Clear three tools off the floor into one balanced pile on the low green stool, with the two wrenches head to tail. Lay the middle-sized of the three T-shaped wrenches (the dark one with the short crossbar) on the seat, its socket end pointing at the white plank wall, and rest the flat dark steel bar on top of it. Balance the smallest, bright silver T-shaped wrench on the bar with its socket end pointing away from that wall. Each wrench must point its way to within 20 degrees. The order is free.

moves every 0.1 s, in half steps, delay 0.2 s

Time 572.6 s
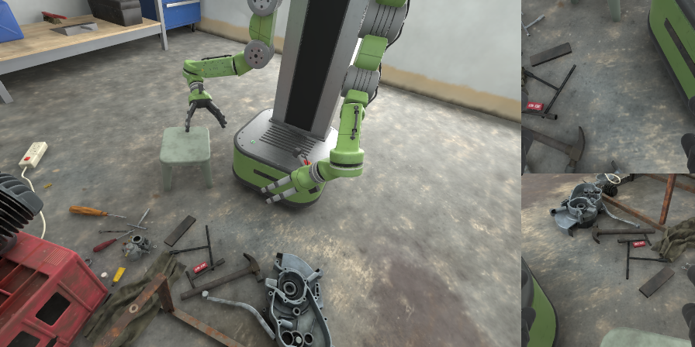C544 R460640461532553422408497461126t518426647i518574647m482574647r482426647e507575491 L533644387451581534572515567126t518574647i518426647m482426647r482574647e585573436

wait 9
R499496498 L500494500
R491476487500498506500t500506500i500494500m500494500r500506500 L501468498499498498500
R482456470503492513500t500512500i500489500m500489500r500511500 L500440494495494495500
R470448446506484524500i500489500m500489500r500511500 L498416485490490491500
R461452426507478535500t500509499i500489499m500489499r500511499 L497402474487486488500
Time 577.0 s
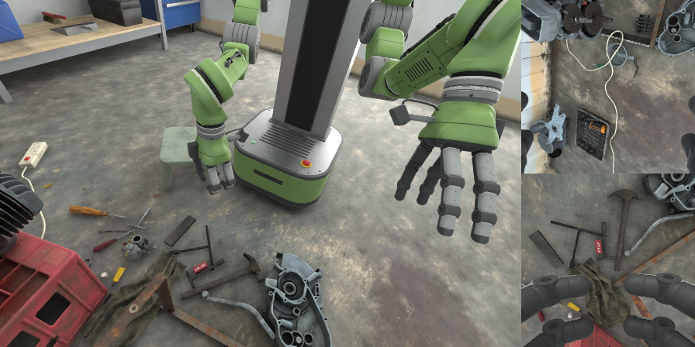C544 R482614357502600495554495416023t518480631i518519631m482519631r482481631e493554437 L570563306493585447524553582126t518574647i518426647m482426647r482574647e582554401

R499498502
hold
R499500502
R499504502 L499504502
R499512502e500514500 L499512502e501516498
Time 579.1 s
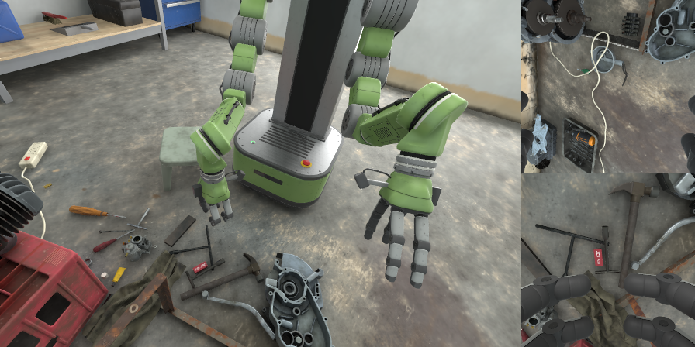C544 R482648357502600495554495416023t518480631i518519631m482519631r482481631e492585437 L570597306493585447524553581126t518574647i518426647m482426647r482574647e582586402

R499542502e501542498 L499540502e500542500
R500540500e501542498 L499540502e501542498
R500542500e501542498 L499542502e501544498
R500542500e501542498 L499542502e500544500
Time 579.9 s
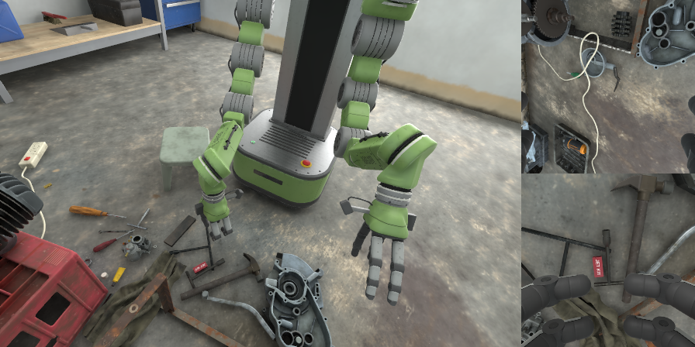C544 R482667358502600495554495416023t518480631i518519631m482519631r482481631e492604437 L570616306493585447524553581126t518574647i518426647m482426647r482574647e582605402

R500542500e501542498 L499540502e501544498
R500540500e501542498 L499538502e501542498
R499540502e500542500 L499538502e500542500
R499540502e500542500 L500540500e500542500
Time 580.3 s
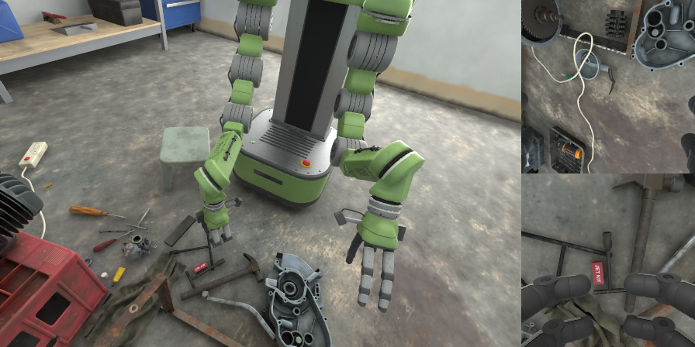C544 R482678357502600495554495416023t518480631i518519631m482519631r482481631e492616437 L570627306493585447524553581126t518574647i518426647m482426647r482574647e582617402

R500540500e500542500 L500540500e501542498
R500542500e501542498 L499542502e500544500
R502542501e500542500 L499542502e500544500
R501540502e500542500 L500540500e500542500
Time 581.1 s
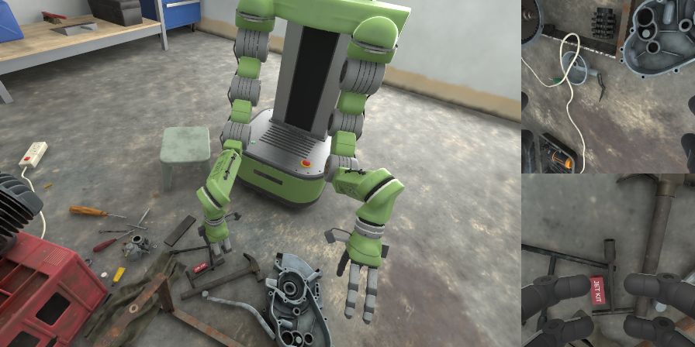C544 R482694358502600495554495416023t518480631i518519631m482519631r482481631e492632437 L570643306493585447524553582126t518574647i518426647m482426647r482574647e582633402

R500506500e500506500 L499506502
R500502500
L500500500
hold
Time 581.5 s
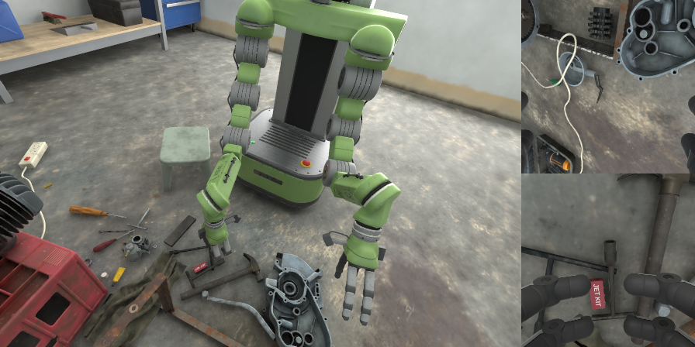C544 R482697357502600495554495416023t518480631i518519631m482519631r482481631e492637437 L570646306493585447524553581126t518574647i518426647m482426647r482574647e582637401

hold
R500504500
R501522498500498500500
R503544497
R503556497500498500500
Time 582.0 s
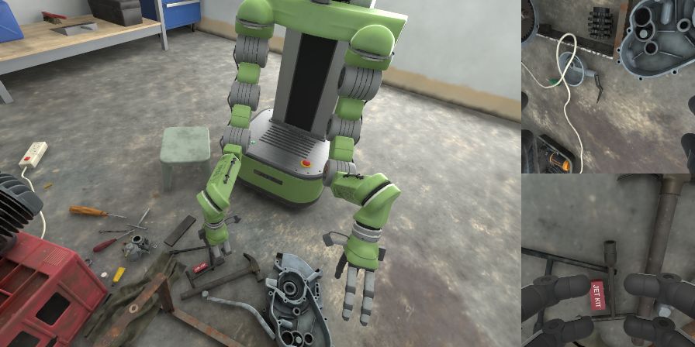C544 R482699357502600495554495416023t518480631i518519631m482519631r482481631e492637437 L570646306493585447524553581126t518574647i518426647m482426647r482574647e582637401

R503558497
R503552497498498501500
R503548497
R501544498498498499500
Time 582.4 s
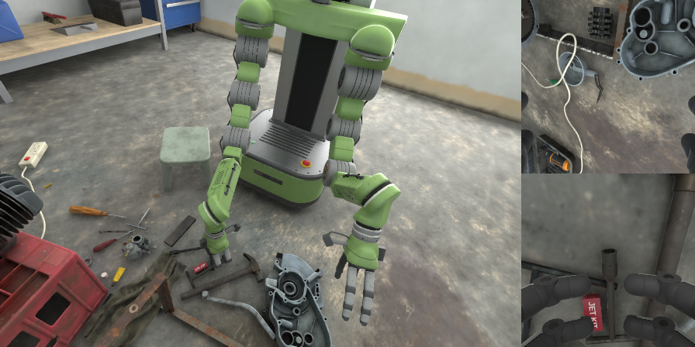C544 R483710356502600496555495417023t518480631i518519631m482519631r482481631e492636435 L570646306493585447524553582126t518574647i518426647m482426647r482574647e582637401

R501538498
R501532498
R501526498
R500520500
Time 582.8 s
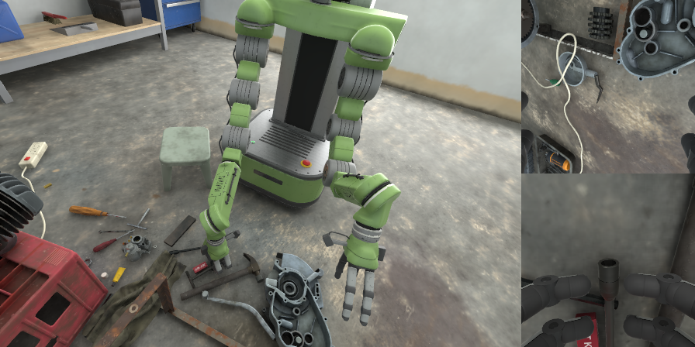C544 R483720356502600495556495417023t518480631i518519631m482519631r482481631e492633432 L570646306493585447524553582126t518574647i518426647m482426647r482574647e582637401

R500516500
R500508500
hold
hold
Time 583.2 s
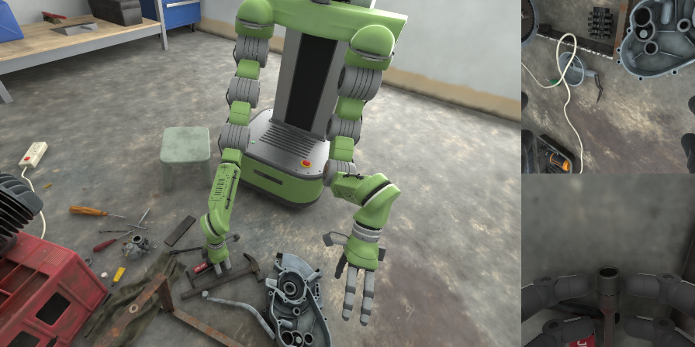C544 R483724355502600495556495417023t518480631i518519631m482519631r482481630e492629428 L570646306493585447524553582126t518574647i518426647m482426647r482574647e582637401

Rt500504500i500497500m500497500r500502501
R502498501500502500500t500506500i500495500m500495500r500505500
Ri500495500m500495500
Rt500504500i500495500m500495500r500505500
Rt500498500i500500499m500495500r500505501
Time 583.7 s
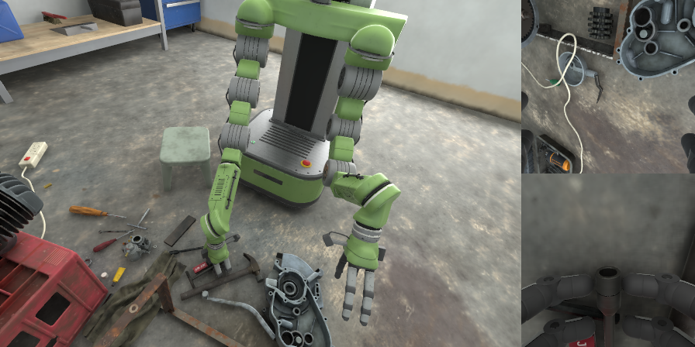C544 R483724355502600495556495417018t518484631i518518631m482517631r482482630e492628428 L570646306493585447524553582126t518574647i518426647m482426647r482574647e582637401

Rm500495500
Ri500500499m500495500r500505500
Rm500495500r500505500
Rt500502499i500499500m500498499r500502499
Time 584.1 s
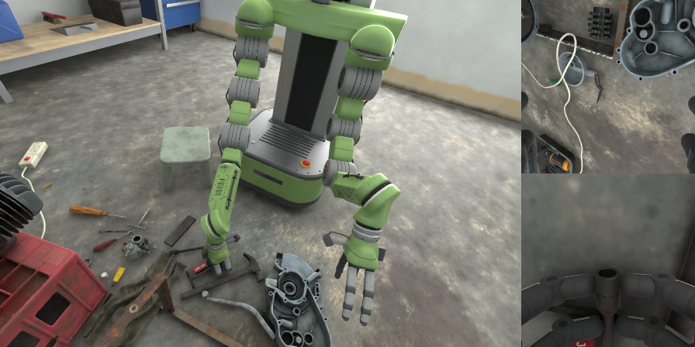C544 R483724355502600495555495417017t518483631i518516630m482511631r482488631e492628428 L570646306493585447524553582126t518574647i518426647m482426647r482574647e582637401

Rt500505498i500495498m500495497r500505497
Rt500507497i500491496m500491494r500509494
Rt500507496i500490494m500490493r500510493
Ri500491495m500490494r500510494
Rr500509495
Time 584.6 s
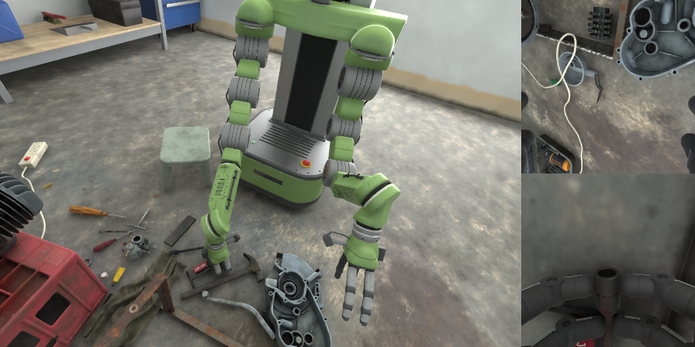C544 R484724355502600495555495417014t518485630i518515630m482509630r482490630e492628428 L570646306493585447524553582126t518574647i518426647m482426647r482574647e582637401

Rm500491495
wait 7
R500494500 L499494502
R500484500e501484498 L499486502e500488500
R500472500e499470496 L500474500e500474500
R500458500e500462500 L500460500e500462500
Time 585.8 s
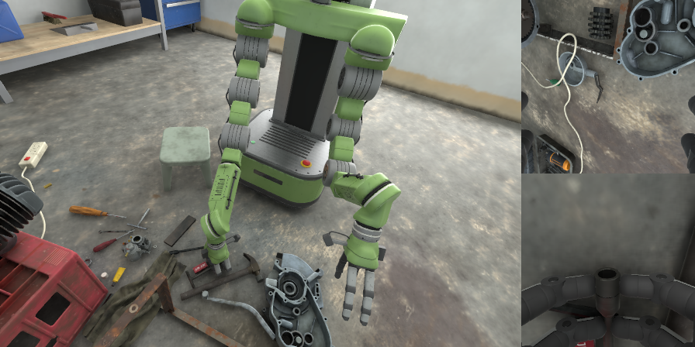C544 R484723355502600495555495417013t518486630i518514629m482509630r482490630e492628428 L570645306493585447524553582126t518574647i518426647m482426647r482574647e582637401

R501450502e502468507 L499452502e501456498
R501444502e501470511 L499446502e499452496
R499450502e501464504 L499452502e501456498
R499452502e499460502 L500452500e501458498
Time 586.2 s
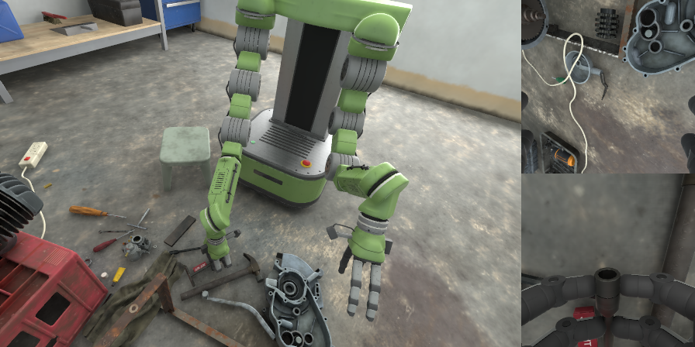C544 R484713355502600495555495417013t518486629i518515629m482509630r482490630e492621429 L570636306493585447524553582126t518574647i518426647m482426647r482574647e582627401

R500454500e501456498 L500454500e501458498
R500456500e501456498 L499454502e500458500
R499458502e499456496 L499460502e499460502
R499456502e501456498 L499458502e500458500
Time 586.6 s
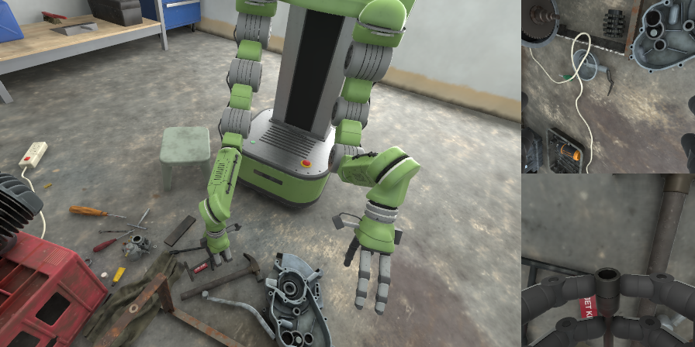C544 R484705355502600495555495417013t518486629i518515629m482509630r482490630e492614429 L570627306493585447524553581126t518574647i518426647m482426647r482574647e582620400

R500456500e501454498 L500456500e500458500
R500456500e501458498 L499456502e500458500
R499456502e500460500 L499456502e500460500
R499456502e501458498 L499458502e500460500
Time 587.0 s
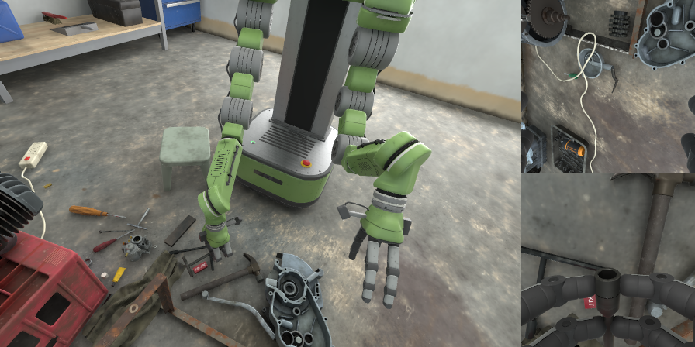C544 R484696355502600495555495417013t518486629i518515629m482509630r482490630e492604429 L570618306493585447524553581126t518574647i518426647m482426647r482574647e582611401

R499456502e501456498 L500458500e500460500
R502462501e500448492 L500462500e499462502
R502472501e500446485 L499472502e501468504
Re499468489 L499488502
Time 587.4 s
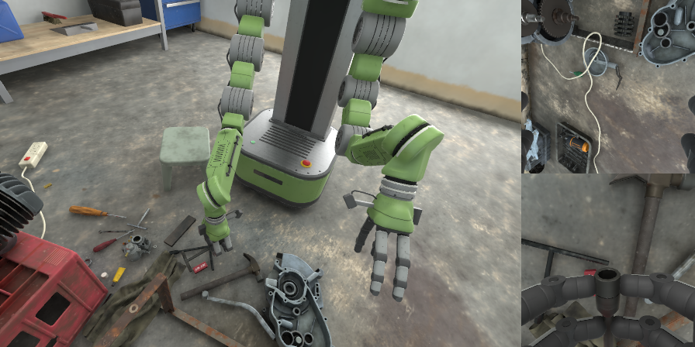C544 R484686355502600495555495417013t518486629i518515629m482509630r482490630e492593429 L570608306493585447524553581126t518574647i518426647m482426647r482574647e582600401

L499496502
R499498502
hold
hold
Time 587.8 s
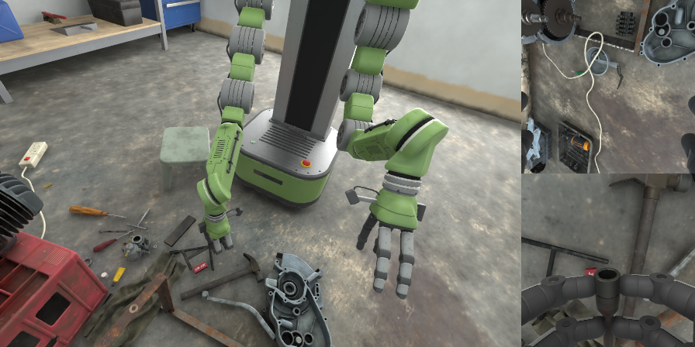C544 R484685355502600495555495417013t518486629i518515629m482509630r482490630e492589427 L570607306493585447524552582126t518574647i518426647m482426647r482574647e582598401

R490472506493506502500
R478448510487514503500
R463442521483524501500
R449442525477534502500
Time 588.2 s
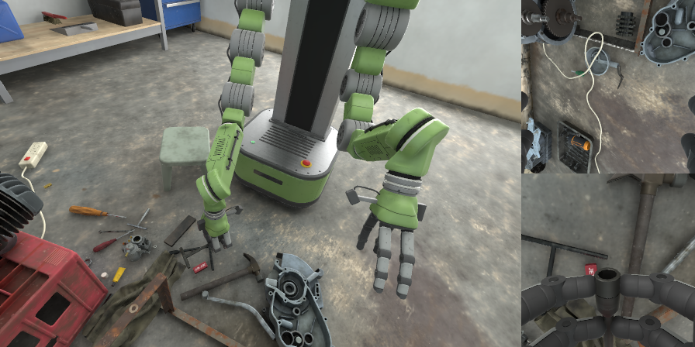C544 R482681356501600492553493415013t518486629i518515629m482509630r482490630e492593431 L570607306493585447524552582126t518574647i518426647m482426647r482574647e582598401

R441450533475538501500
R438456534472538503500
R438462536470538502500t500505498i500491496m500492496r500510494
R437466540470538502500
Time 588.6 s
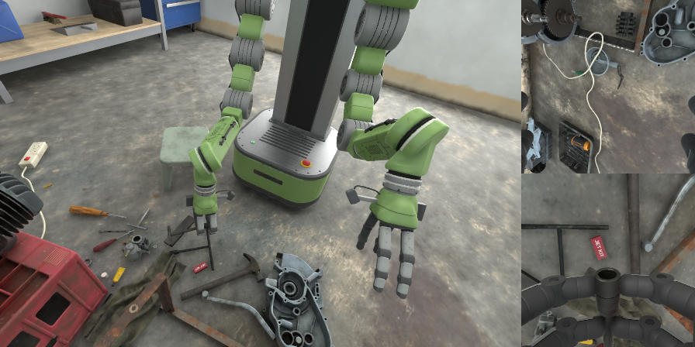C544 R471670361496597475531478408013t518486629i518515629m482509630r482490630e491607450 L570607306493585447524553582126t518574647i518426647m482426647r482574647e582598401

R436470544471540500500
R434470548473540499500
R430472555480542496500
R429472559487544494500
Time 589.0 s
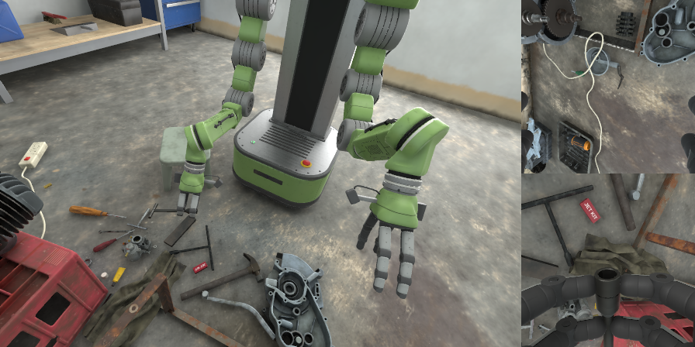C544 R457663370486589457503457410013t518486630i518515629m482509630r482490630e492614467 L570607306493585447524553581126t518574647i518426647m482426647r482574647e582598401

R430474563493546490500
R433476568495546488500
R436478573495546488500
R438480578495546488500
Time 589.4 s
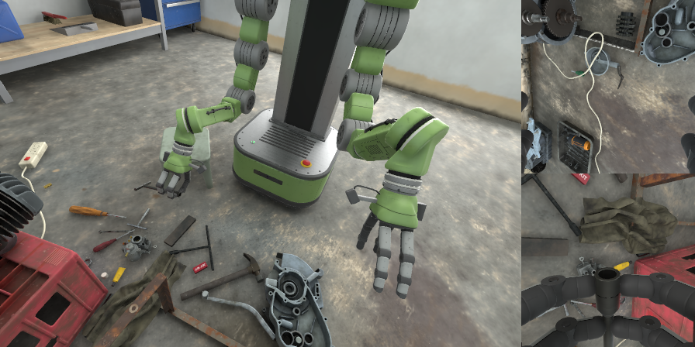C544 R442657383477587456471450418013t518486630i518515629m482509630r482490630e492617477 L570607306493585447524553581126t518574647i518426647m482426647r482574647e582598401

R444482580495546488500
R447484583494546490500
R452486588494546490500
R458490590494546490500
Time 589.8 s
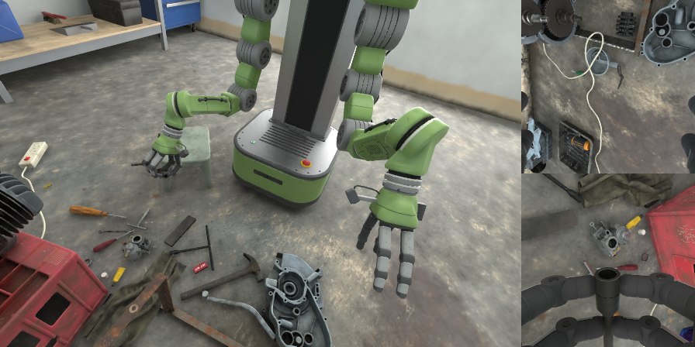C544 R429653400471587461441451436013t518486630i518515629m482509630r482490630e493617483 L570607306493585447524553581126t518574647i518426647m482426647r482574647e582598401

R463492593494546490500
R469494595496546491500
R477496595496546491500
R483502595497546489500
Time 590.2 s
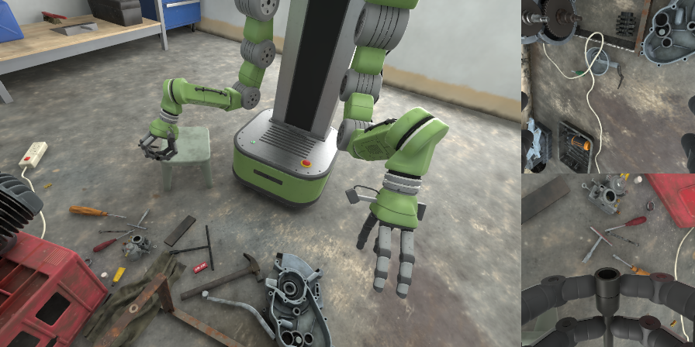C544 R420651420465588467419454463013t518486630i518515629m482509630r482490630e497617489 L570607306493585447524553581126t518574647i518426647m482426647r482574647e582598401

R488506592502544484500
R492506585508542479500
R499512579513540477500
R502514575513540475500
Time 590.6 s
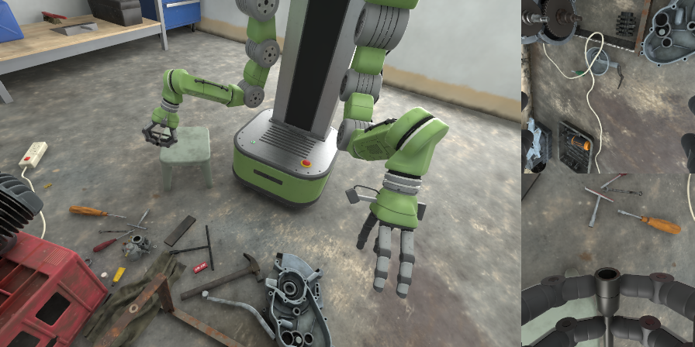C544 R417652441466591478407464493013t518486630i518515629m482509630r482490630e501617493 L570607306493585447524553581126t518574647i518426647m482426647r482574647e582598401

R506522573513538475500
R508528567515538475500
R512538562515540475500
R511548555515538477500
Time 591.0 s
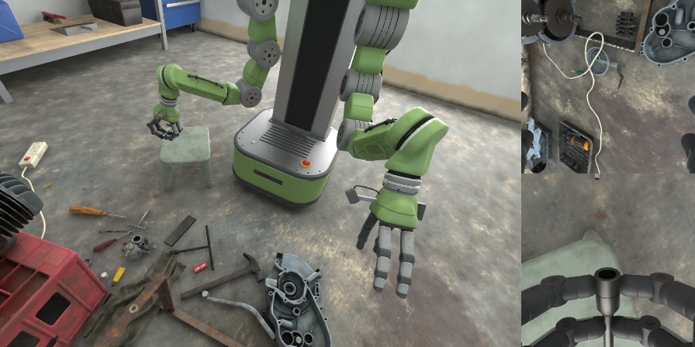C544 R418656458480598494404481519013t518486630i518515629m482509630r482490630e499616492 L570607306493585447524553581126t518574647i518426647m482426647r482574647e582598401

R511558543514532481500
R508564529510526486500
R504558514507516491500
R503546505
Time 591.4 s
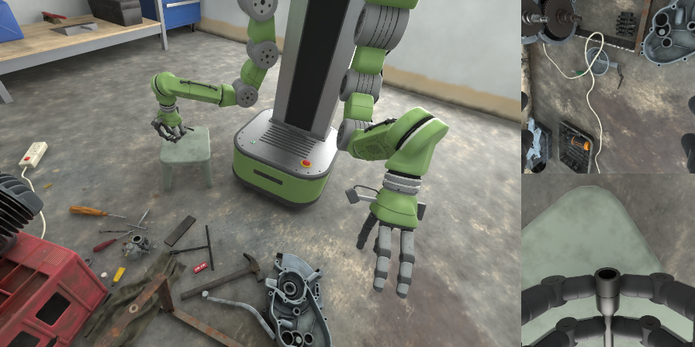C544 R421668469496600507410493543013t518486630i518515629m482509630r482490631e495616491 L570607306493585447524553581126t518574647i518426647m482426647r482574647e582598401

R500524500
R500506500500500500500
hold
hold
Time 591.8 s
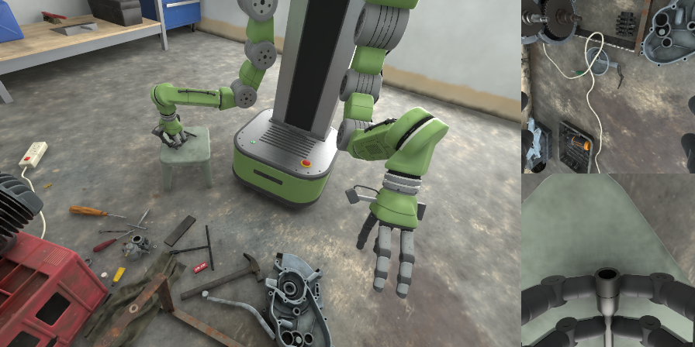C544 R421676470499600509412495547013t518486630i518515629m482509630r482490631e494617490 L570607306493585447524553581126t518574647i518426647m482426647r482574647e582598401

R500500500504500499500
R500502500507500498500i500491495r500511493
R500504500509500496500
R502504501507500496500
R502504501507500498500
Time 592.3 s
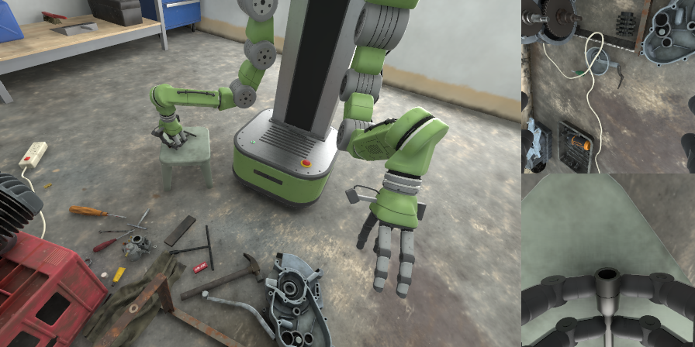C544 R421677470500599512412495547013t518486630i518515629m482509630r482490631e493616490 L570607306493585447524553581126t518574647i518426647m482426647r482574647e582598401

R499504502507500498500
R500504500505498497500
R500504500
R500506500502500499500
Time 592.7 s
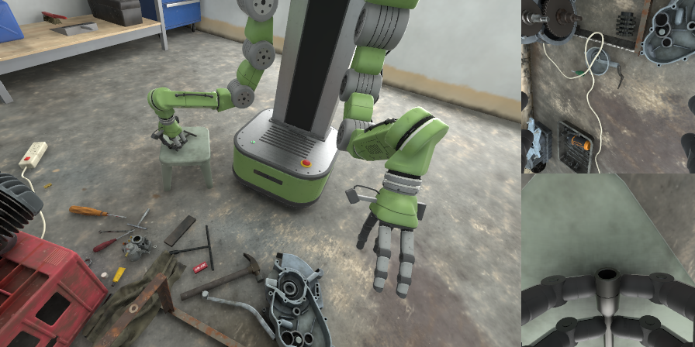C544 R422678470502598517412494547013t518486630i518514629m482509630r482490630e491616489 L570607306493585447524553581126t518574647i518426647m482426647r482574647e582598401

R500506500
hold
R500500500
hold
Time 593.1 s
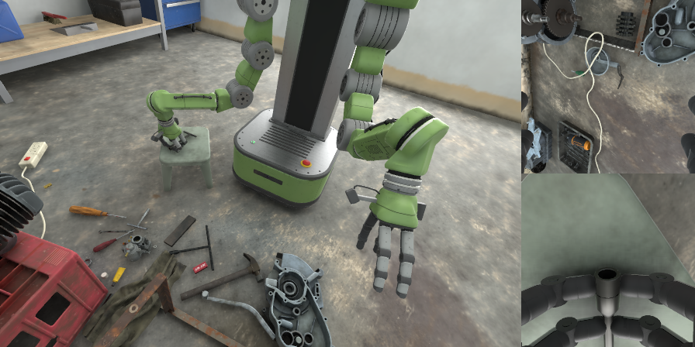C544 R422680470504598519411494546013t518486630i518514629m482509630r482490630e490616488 L569607306493585447524553581126t518574647i518426647m482426647r482574647e582598401

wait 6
R500500500t500502499i500495498m500496498r500506496
Rt500501500i500499500m500499500r500501500
Rt500499500i500501500m500501500r500499500
Rt500498500i500501500m500501500r500498500
Rt500497500i500502500m500502500r500497500
